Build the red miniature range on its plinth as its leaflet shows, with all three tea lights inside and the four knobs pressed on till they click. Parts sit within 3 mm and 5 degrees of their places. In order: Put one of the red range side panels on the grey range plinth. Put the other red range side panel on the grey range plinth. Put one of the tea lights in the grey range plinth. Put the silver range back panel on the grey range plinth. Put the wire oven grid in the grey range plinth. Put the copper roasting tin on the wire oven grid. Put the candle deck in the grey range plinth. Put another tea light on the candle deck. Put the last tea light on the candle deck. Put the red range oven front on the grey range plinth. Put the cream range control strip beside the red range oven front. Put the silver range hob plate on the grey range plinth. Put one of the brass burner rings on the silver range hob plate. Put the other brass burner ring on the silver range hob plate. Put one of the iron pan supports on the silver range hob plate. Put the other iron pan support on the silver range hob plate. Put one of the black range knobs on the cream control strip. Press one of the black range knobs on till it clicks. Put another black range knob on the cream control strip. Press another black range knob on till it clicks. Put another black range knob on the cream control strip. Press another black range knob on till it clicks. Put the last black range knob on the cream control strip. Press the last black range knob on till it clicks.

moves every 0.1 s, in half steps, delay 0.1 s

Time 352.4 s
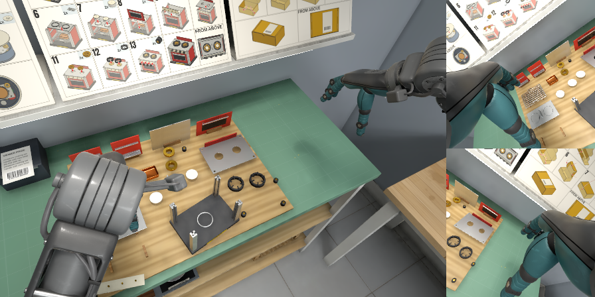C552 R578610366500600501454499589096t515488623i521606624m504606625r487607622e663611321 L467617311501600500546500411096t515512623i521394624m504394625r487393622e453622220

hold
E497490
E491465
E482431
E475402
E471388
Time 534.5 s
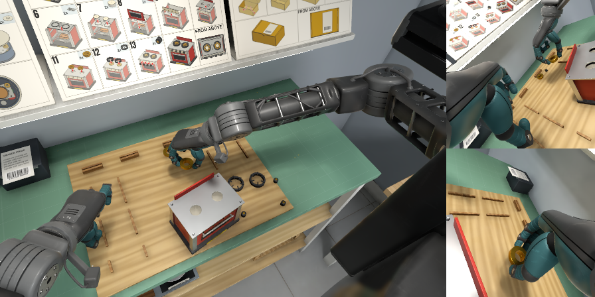C552 R492661362498600501403498525031t515522624i523568625m506569626r490540561e606598377 L452645313504597526489526404032t515486608i515421609m506457574r490460566e433581192

R563450427500486500500e545472506
R565474424498486499500
R559506429498488499500
R546526444498490499500t500505500i500498500m500498499r500501499
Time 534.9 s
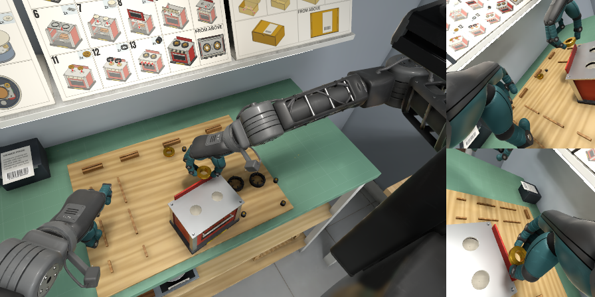C552 R505653347498600501401497516031t515522624i523568625m506569626r490540561e615595378 L452645313504597526489526404032t515486608i515421609m506457574r490460566e433581192

R528538466
R513534485
R504522495
hold
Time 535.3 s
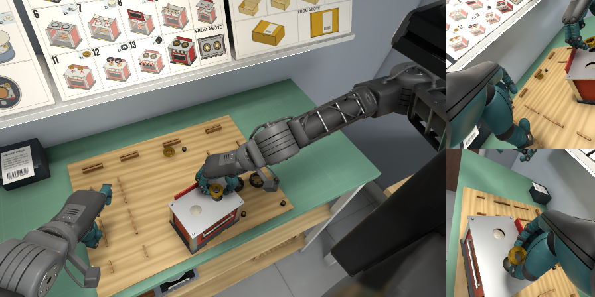C552 R510660341498600501401498513031t515522625i524568626m506569625r490541560e617599377 L452645313504597526489526404032t515486608i515421609m506457574r490460566e433581192

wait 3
R500500500
hold
hold
R503504500500498500500
R506510502503498500500
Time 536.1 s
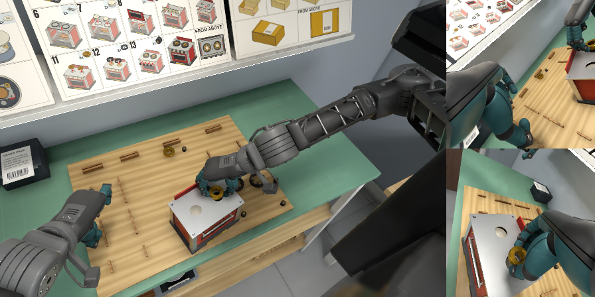C552 R510660341498600501401498512031t515522625i524568626m506569625r490541560e617600377 L452645313504597526489526404032t515486608i515421609m506457574r490460566e433581192

R506512502
R504512501
R500512500
R500512500
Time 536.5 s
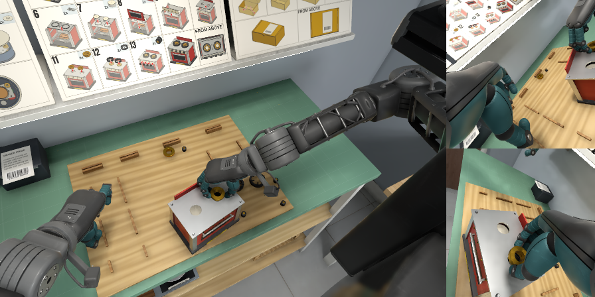C552 R511663341498600502401498512031t515522625i524568626m506569625r490541560e618601376 L452645313504597526489526404032t515486608i515421609m506457574r490460566e433581193

R500508500
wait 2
Rt500503500i500499500m500499500
Rt500499500i500499500m500499500
Rt500498500i500502500m500502500
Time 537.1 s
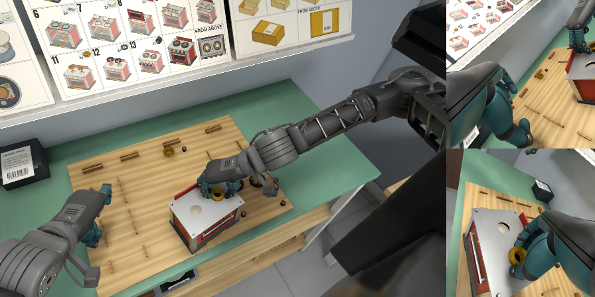C552 R511663341498600502401498512032t515522625i524569626m506569625r490541560e618601376 L452645313504597526489526404032t515486608i515421609m506457574r490460566e433581193

Rt500496500i500504500m500504500
Rt500491500i500511500m500509500r500500502
Rt500490500i500509500r500499504
Rt500490500i500505500r500499504
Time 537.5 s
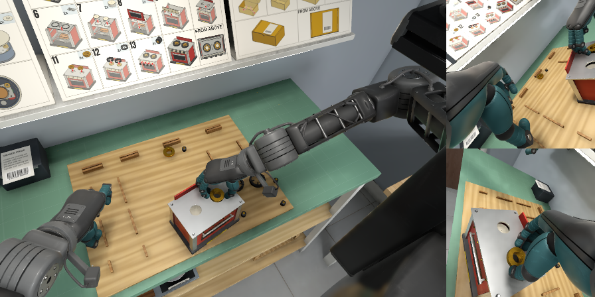C552 R511663341498600502401498512042t515519624i524577626m506576626r490541561e618601376 L452645313504597526489526404032t515486608i515421609m506457574r490460566e433581192

Rt500491500r500499503
Rr500500502
hold
hold
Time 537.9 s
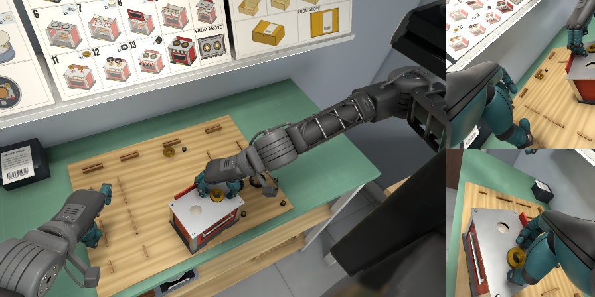C552 R511663341498600502401498512051t515513624i524579626m506578626r490540566e618601376 L452645313504597526489526404032t515486608i515421609m506457574r490460566e433581192

hold
R504488498
R502468501t499493500i500502499m500503499
R486452519t500499500e496468509
R468452544t500503500i500502500m500502500e485462511
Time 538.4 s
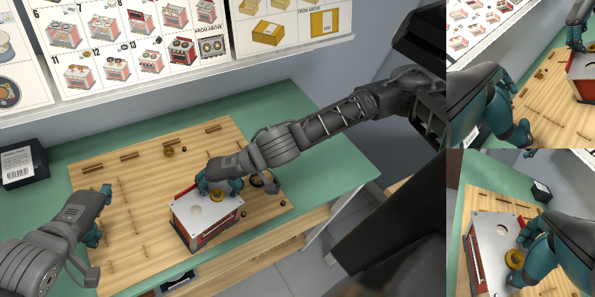C552 R511658342498600502401498512058t515508624i524580625m506581625r490540566e618598377 L452645313504597526489526404032t515486608i515421609m506457574r490460566e433581192

R452468566e476470510
R441490578e468484506
R436514584e459498502
R438532586499500502500e456506500
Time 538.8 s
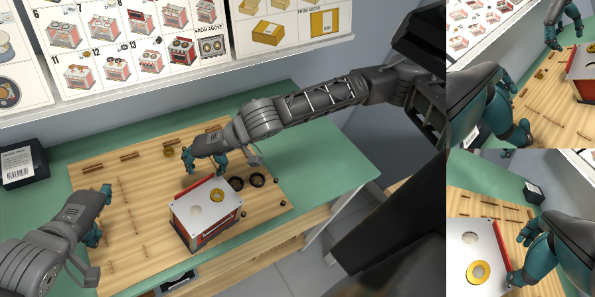C552 R499655357499600502401498512055t515511624i524581626m506581625r490540566e611594379 L452645313504597526489526404032t515486608i515421609m506457574r490460566e433581192

R441548581
R445554579
R445558576
R443558578
